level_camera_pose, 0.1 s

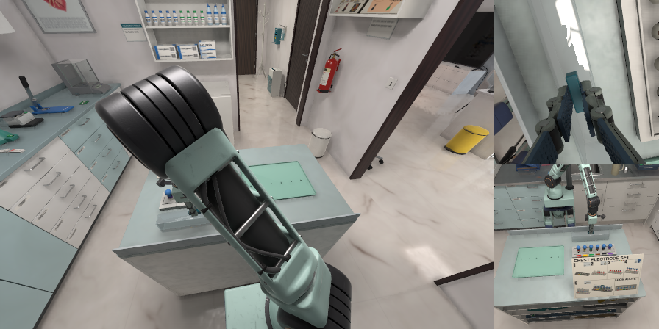R -222 611 377, 1 100 0, -17 0 99, 13. Base. Camera 1573, 0 68 73, 100 0 0
R444653344501600500483500599013 B500500500

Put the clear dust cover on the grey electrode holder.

R444651344501600500483500599000
